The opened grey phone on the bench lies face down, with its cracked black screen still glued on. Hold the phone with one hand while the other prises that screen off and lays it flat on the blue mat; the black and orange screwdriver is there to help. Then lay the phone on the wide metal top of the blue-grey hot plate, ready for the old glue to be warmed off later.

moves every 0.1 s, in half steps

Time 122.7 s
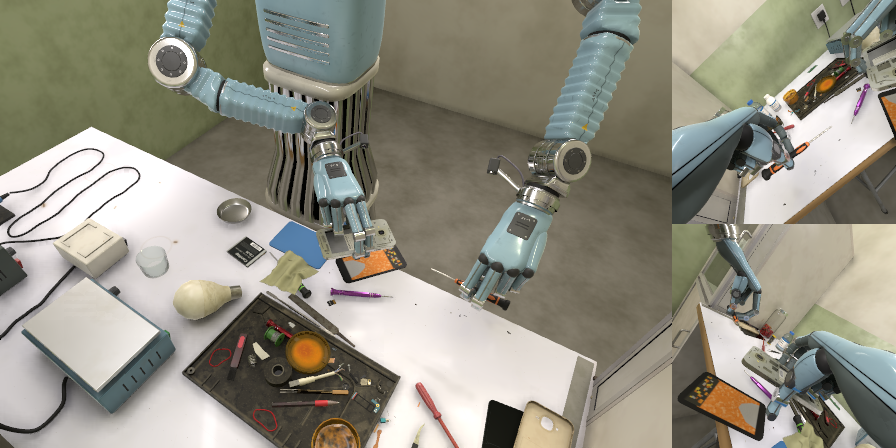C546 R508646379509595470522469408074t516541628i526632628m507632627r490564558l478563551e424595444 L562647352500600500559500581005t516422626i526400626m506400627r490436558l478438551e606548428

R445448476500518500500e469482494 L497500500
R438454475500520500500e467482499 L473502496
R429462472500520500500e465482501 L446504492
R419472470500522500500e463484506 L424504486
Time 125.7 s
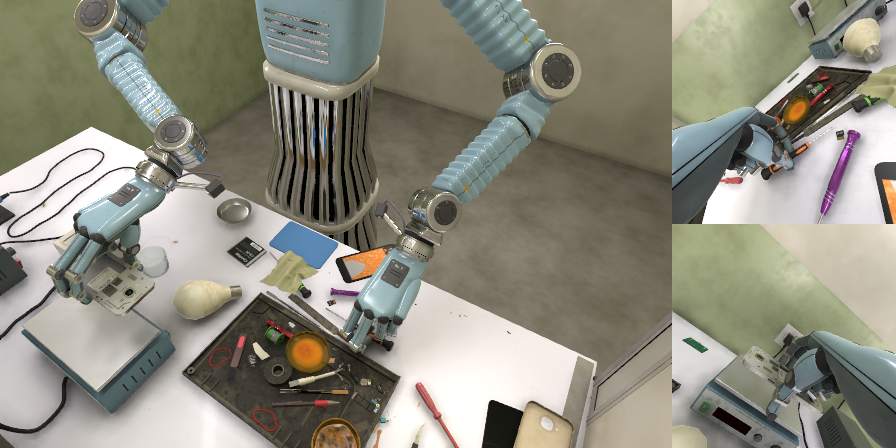C546 R411633347485595474447470421074t516541628i526632628m507632627r490564558l478563551e396578448 L514665343500600500559500581008t516424627i525400627m507399627r490436558l478438551e586583416

Lt500505500i500495500m500495500
Lt501504499i500493500m500493500r500499504l501501505
Lt500506499i500495500m500496500r500501505l501501504
Lt500506500i500498501r501501510l502501508
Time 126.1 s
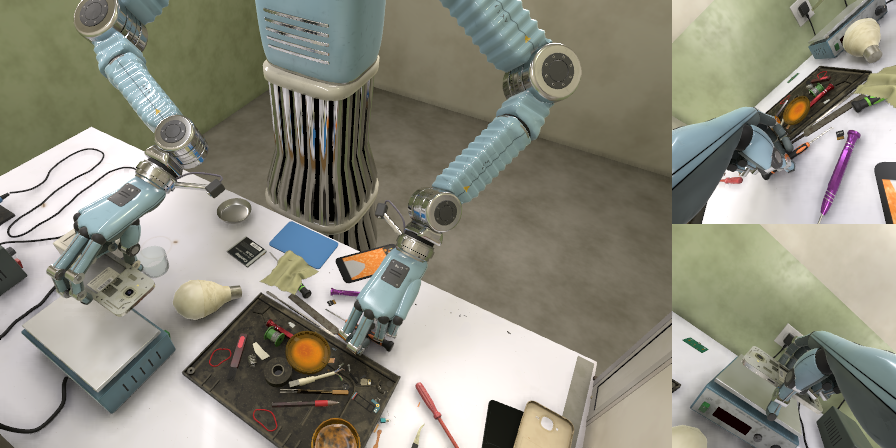C546 R411633347485595474447470421074t516541628i526632628m507632627r490564558l478563551e396578448 L514666343500600500559500581019t517428626i526393627m507392627r490436561l478439554e586583416

Lt500503501r501500506l500500505
Lt500500501r500499505l500499504
Lt500498500r499500503l501500502
Lt500499500m500500501l501500502
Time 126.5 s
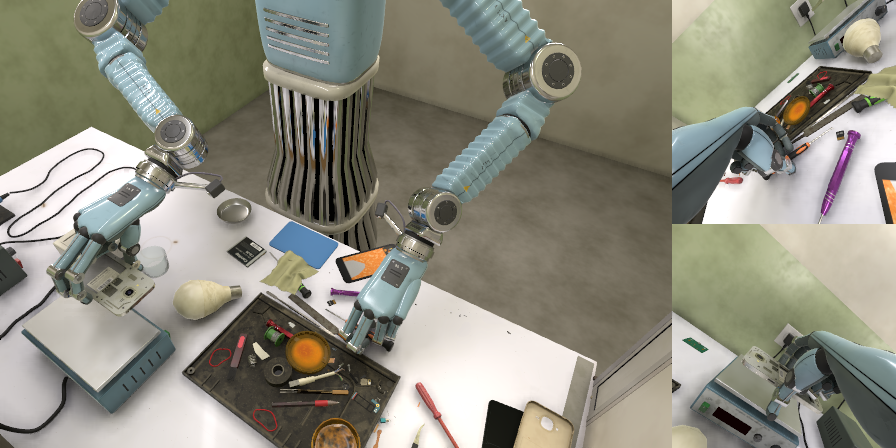C546 R411633347485595474447470421074t516541628i526632628m507632627r490564558l478563551e396578448 L514665343500600500559500581021t516431627i526393628m507392627r490436568l478439560e586583416

Lr500500502
L501496501t500499500r500500502l501500502
L501476504
L501456504e520468491
